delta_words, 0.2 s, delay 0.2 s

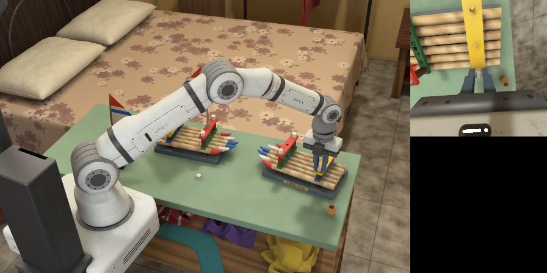R 314 1046 1225, 0 100 0, 84 1 -54, 15. Camera 1154, -3 59 80, 100 6 0

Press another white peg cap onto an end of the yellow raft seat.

R up 2 tipaway 0 open 10
